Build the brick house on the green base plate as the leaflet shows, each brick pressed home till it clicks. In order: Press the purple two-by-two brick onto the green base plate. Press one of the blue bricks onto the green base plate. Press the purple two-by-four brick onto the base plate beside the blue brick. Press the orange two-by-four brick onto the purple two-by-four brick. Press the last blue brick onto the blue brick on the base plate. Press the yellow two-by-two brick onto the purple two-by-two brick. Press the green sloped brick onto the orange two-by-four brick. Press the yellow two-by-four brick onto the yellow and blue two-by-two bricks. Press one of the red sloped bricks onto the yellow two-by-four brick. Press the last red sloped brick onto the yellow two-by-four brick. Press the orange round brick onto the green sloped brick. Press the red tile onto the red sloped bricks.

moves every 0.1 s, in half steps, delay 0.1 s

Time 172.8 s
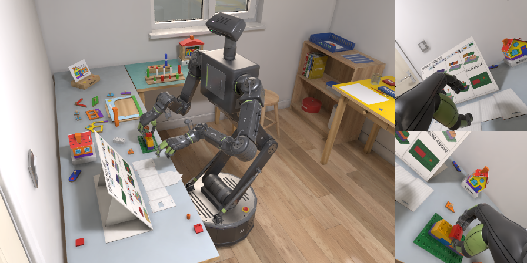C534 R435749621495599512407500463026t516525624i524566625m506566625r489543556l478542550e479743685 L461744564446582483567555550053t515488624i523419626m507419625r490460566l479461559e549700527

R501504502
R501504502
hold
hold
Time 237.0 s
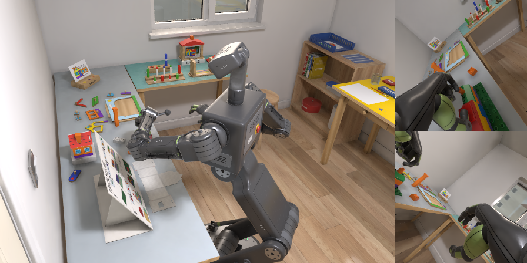C534 R499744657457571556437432538055t515512624i524581625m506581625r490540566l478539560e609724603 L430749623494599511545512412026t516482606i516425608m507456574r490460566l478461559e442699520

L501514497
L501518497
L500520500
L499520498
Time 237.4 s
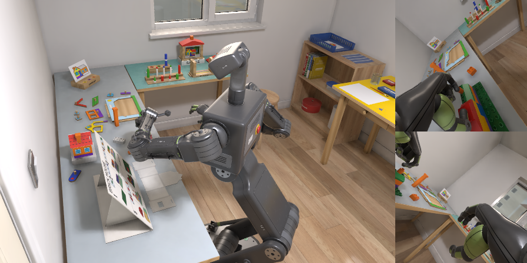C534 R499744657457571556437432537055t515512624i524581625m506581625r490540566l478539560e609724603 L431750623494599511545512412025t515481606i516425608m507456574r490460566l478461559e443699520

L499524498
L499528498
hold
L496528498t503502501
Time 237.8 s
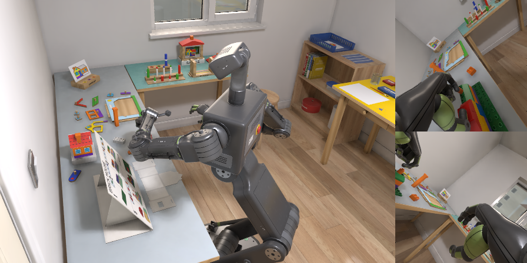C534 R499743657456571556437432537055t515512624i524581625m506581625r490540566l478539560e609724603 L431750623494599511545512412025t514481606i516425608m507456574r490460566l478461559e443699521

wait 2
L496522498t504503502
L496516498
L498512497
L499506498
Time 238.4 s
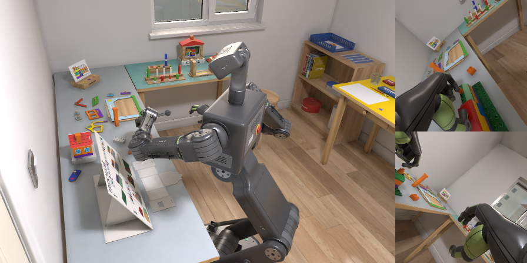C534 R499744657457571556437432538055t515512624i524581625m506581625r490540566l478539560e609724603 L431750623495599510545511411026t516481606i516425608m507456574r490460566l478461559e443699521

L499506498t503502501
L499506498t503502501
hold
L499508498
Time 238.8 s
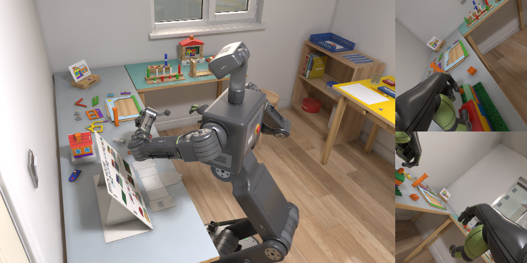C534 R499744657457571556437432538055t515512624i524581625m506581625r490540566l478539560e609724603 L430750623494599510545512412027t517483607i516425608m507456574r490460566l478461559e443699521

L497508499t502501501
L497508499
L497508499t501500501
L497508499t500500501
L497510499
L497512499
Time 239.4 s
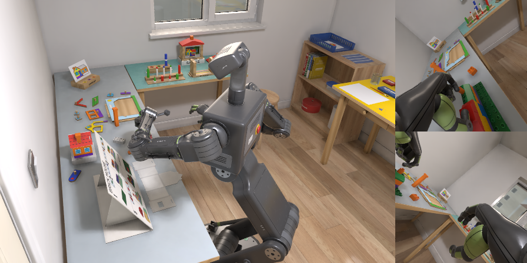C534 R499744657457571556437432538055t515512624i524581625m506581625r490540566l478539560e609724603 L430750623495599510545512412027t518483607i516425608m507456574r490460566l478461559e443699521

L498514497t499499501
L498516497t499499500
L496518498
Lt499499501
L496516498
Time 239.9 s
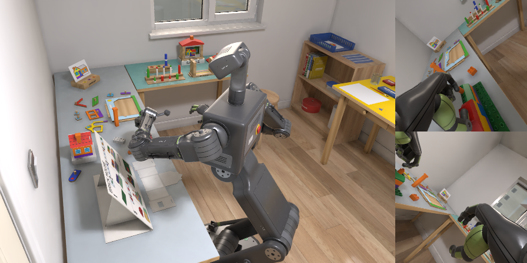C534 R499743657456571556437432537055t515512624i524581625m506581625r490540566l478539560e609724603 L430750623495599510545512412026t517482606i516425608m507456574r490460566l478461559e443699521

Lt499500501
Lt499501501i500499500
L495512496t498501501
L495506496
L495502496t498502501
L495498496
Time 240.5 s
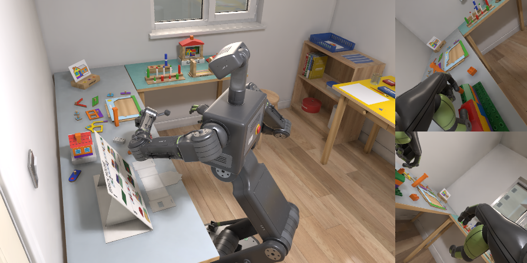C534 R499744657457571556437432538055t515512624i524581625m506581625r490540566l478539560e609724603 L430750624495599510545512412026t516482606i516424608m507456574r490460566l478461559e443699521

L498490497
L499480496
L501468494504500502500t501500500
L503460493508500504500
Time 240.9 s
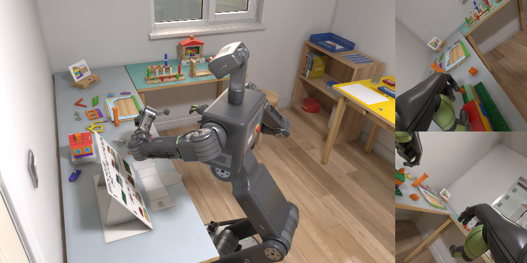C534 R498744657457571555437432538055t515512624i524581625m506581625r490540566l478539560e609724603 L429748623494599510545512412028t514483607i516424608m507456574r490460566l478461559e442699520

L506454488517500510500
L512450482525500515500t501500499e484508455
L515460475530500516500e487520446
L516470474531500517500
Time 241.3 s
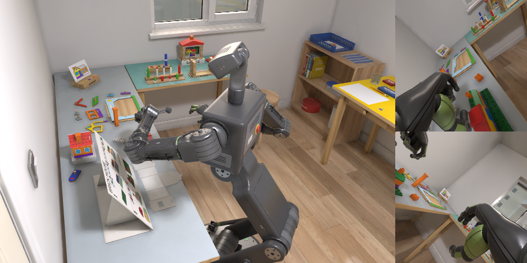C534 R499744657457571555437432538055t515512624i524581625m506581625r490540566l478539560e609724603 L430739622487597522544525414028t516483607i516424608m507456574r490460566l478461559e439699514

L518476473531500517500
L518478473533500519500
L515480475534500518500
L511484478530500516500
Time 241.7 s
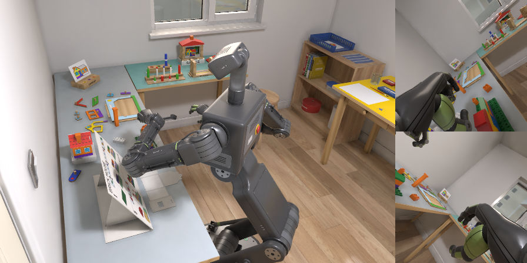C534 R499744657457571555437432538055t515512624i524581625m506581625r490540566l478539560e609724603 L434732617474585546538553424027t516483606i516424608m507456574r490460566l478461559e441711500

L509490484522500511500
L505492489516500509500
L501496494
hold
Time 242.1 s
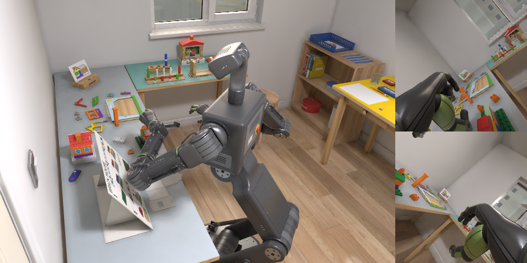C534 R499744657457571556437432538055t515512624i524581625m506581625r490540566l478539560e609724603 L435730614467575558533566433027t516483606i516424608m507456574r490460566l478461559e445717495

hold
hold
hold
hold
